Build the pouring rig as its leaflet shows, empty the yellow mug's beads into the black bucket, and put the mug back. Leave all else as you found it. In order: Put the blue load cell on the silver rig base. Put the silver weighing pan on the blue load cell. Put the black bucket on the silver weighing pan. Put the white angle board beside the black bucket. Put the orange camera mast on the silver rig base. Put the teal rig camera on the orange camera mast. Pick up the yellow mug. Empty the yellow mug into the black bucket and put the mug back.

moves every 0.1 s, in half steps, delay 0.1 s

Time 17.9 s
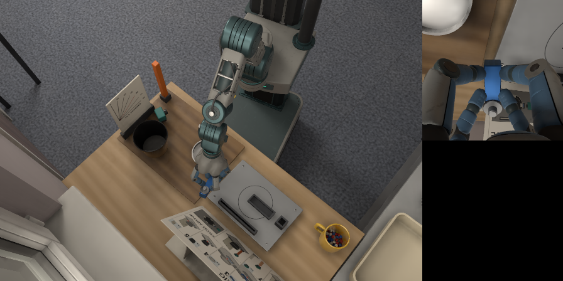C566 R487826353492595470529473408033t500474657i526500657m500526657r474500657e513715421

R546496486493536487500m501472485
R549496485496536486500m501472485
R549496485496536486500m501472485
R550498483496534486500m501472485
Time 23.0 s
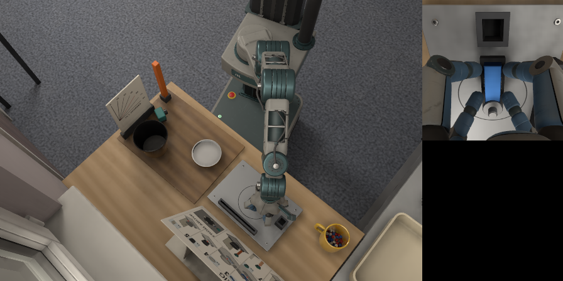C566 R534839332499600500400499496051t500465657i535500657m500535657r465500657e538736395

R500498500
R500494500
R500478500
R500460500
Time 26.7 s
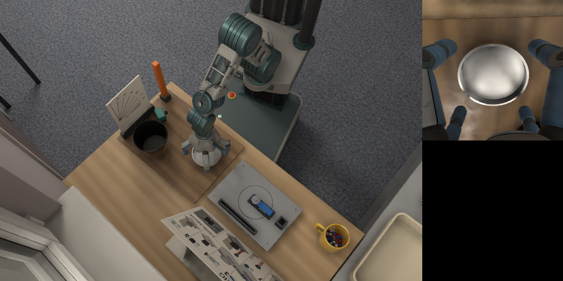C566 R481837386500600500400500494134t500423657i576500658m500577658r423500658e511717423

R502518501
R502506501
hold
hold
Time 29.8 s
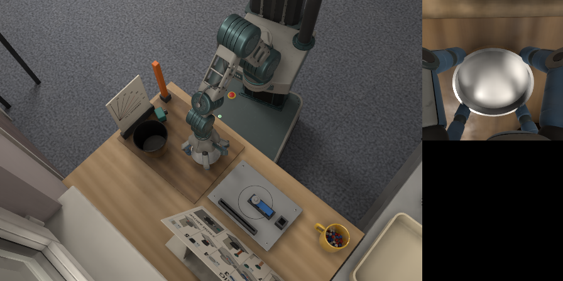C566 R481836386501600500400501493107t500438657i563500658m500564658r437500658e511717423

R543462466478502507500
R564476448474504507500
R575486435473506504500
R578486433476506503500
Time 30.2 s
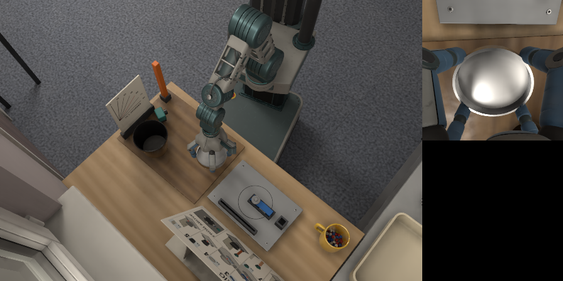C566 R488830379496599486400495496107t500438657i563500658m500564658r437500658e520713429

R576482429482506500500
R573480426488506496500
R572482423500506496500
R571484422510506494500
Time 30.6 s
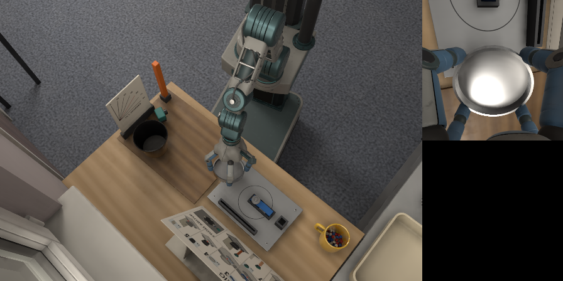C566 R504826364495596473400495501107t500438657i563500658m500564658r437500658e529713428

R571482422517506493500
R566478422522504493500
R559484427526504493500
R550500436527502496500
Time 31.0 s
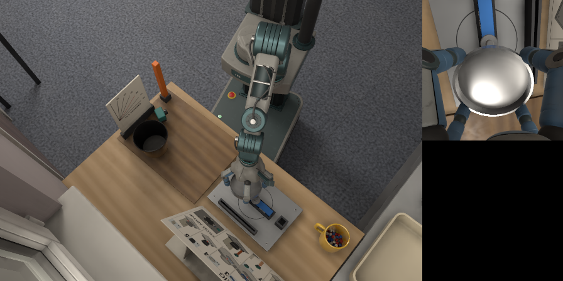C566 R519822348498599485400499505107t500438657i563500658m500564658r437500658e533718417

R530520460520502497500
R514532482510500498500
R502524496503500499500
hold
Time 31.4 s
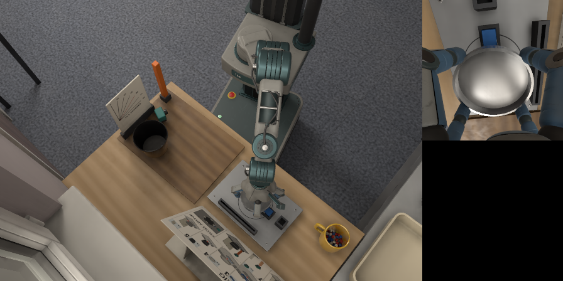C566 R526826339500600500400500507107t500438657i563500658m500564658r437500658e534727403

hold
hold
hold
R500504500
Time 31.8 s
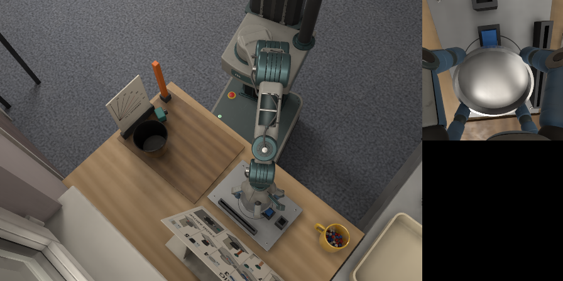C566 R526827339500600500400500507107t500438657i563500658m500564658r437500658e534728402

R500508500
R500510500m501475497
R500512500m501475497
R499514502m501475497
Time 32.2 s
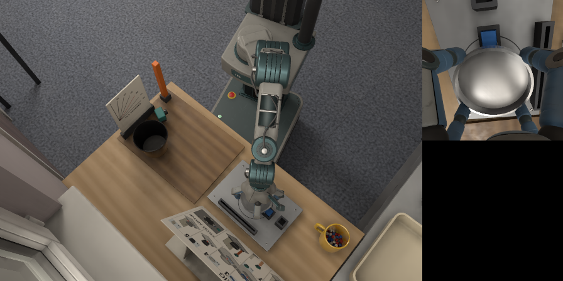C566 R526828339500600500400500507107t500438657i563500658m500564658r437500658e534728402

R499514502m501475497
Rm501475497
R500502500m501475497
Rm502475497
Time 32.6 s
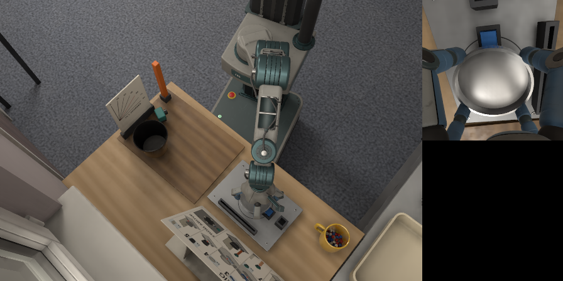C566 R526831339500600500400500507107t500438657i563500658m500564658r437500658e534729401

Rm502475497
Rm502475497
R500502500t500508500i487500500m501487500r513500500
Rt500500501i499500500m500500501r499500500
Rt500498500i502500500m500502500r498500500
Rt500496500i504500500m500504500r496500500
Rt500489500i510500500m500510500r490500500
Ri510500500m500510500r490500500
Rt500494500i506500500m500505500r495500500
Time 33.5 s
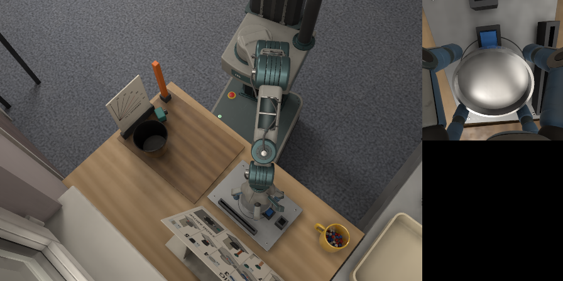C566 R526831339500600500400500507123t500429658i570500658m500571658r429500658e534729401

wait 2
R500498500
R500488500
R500476500
R498468499
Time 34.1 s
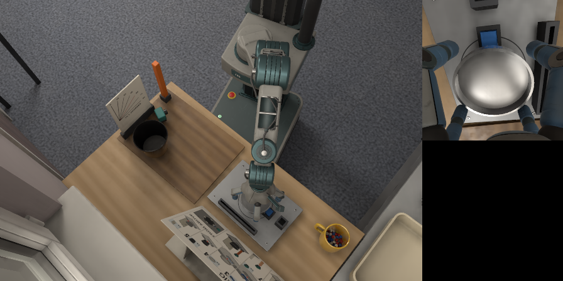C566 R526830339500600500400500507129t500426658i574500658m500574658r426500658e534729401

R499468502
R500474500
hold
hold
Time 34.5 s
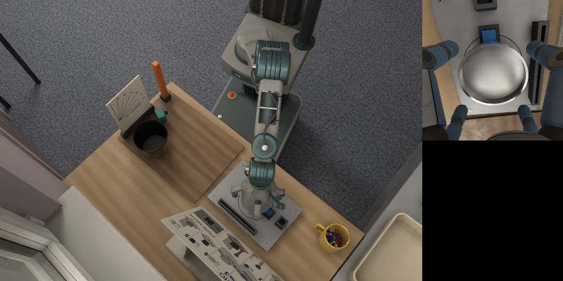C566 R526824339500600500400500507129t500426658i574500658m500574658r426500658e534727404

R498500499
hold
hold
hold
R488480510493500501500t500487500i513500500m500512500r487500500
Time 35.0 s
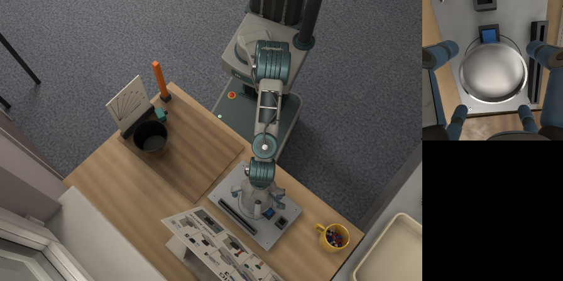C566 R526824339500600500400500507129t500426658i574500658m500574658r426500658e534727404

R474462520483500502500t500485500i516500500m500515500r484500500
R446460542473498504500m500513499e499448579
R423472556471498507500
R407482564476498508500t500499500
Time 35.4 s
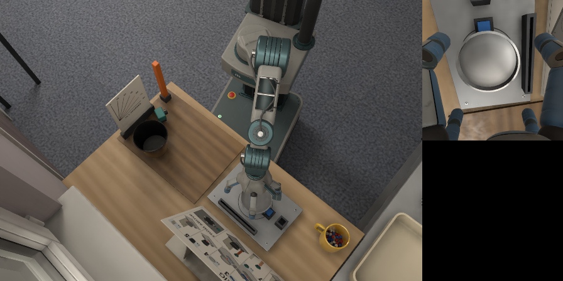C566 R520818343499599489400500506156t500412658i588500658m500588658r412500658e534720413

R403486564480498508500t500499500
R401486563485498508500
R402482561488498510500
R401480559493498510500
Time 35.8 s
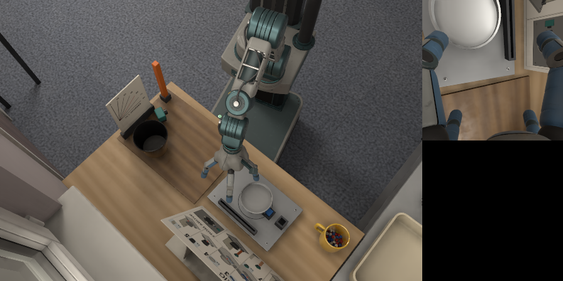C566 R501815356494596473400495505160t500410657i590500658m500589657r410500658e530713429

R400480556497498510500
R400480556500498509500
R402482557503496508500
R401484559504496509500
